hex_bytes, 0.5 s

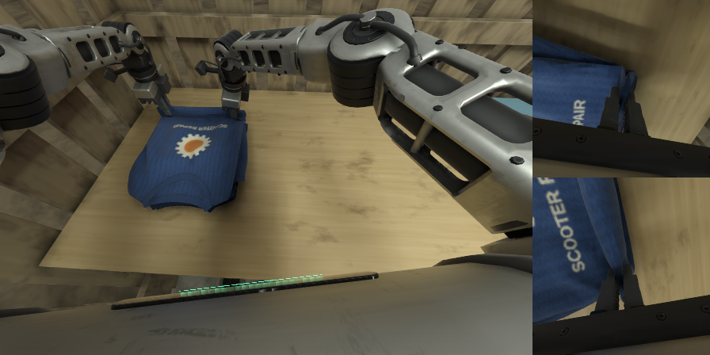R -107 376 497, -15 95 27, 7 -26 96, 8. L -328 376 510, -2 99 13, 5 -13 99, 7. Base. Head -6 57. Camera 1260, 0 84 54, 100 0 0

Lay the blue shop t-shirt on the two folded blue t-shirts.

7FA80C81C8008008009588088048087EE7F57FE93F800800800800800
